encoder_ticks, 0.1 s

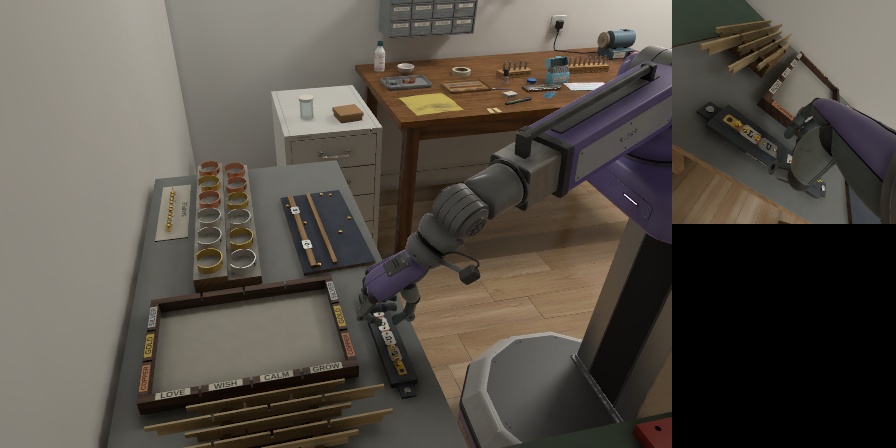R joints -24 80 54 -17 -46 29, 640 236 36, 0 0 -100, 100 6 0, 2, tips 18 32 104, 18 64 105, 7 36 86, -8 31 78, -18 32 71. Torso joints 683. Base. Camera 808 822 652, -12 -82 -56, -99 15 -1
1776,2954,54,1857,1527,2373,2,18,32,104,18,64,105,7,36,86,-8,31,78,-18,32,71,683,0,0,2048

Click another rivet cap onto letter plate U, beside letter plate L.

1847,2955,36,1912,1546,2273,3,17,32,104,18,63,104,7,36,86,-9,31,77,-18,32,71,683,0,0,2048
